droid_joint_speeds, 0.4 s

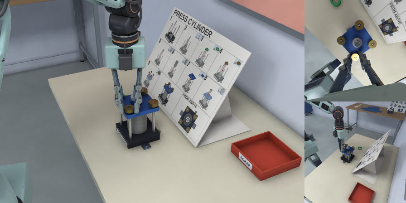R joints -3 14 40 109 -11 61 -32, 366 259 939, 0 0 -100, 98 -18 0, 26. Torso joints 246. Base. Camera 256 -566 1474, 17 83 -54, 98 -21 -1

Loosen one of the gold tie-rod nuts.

[0.37, 0.13, 0.48, -0.01, -0.21, 0.06, -2.05, 1.00, 0.001, 0.000, 0.000, 0.000]
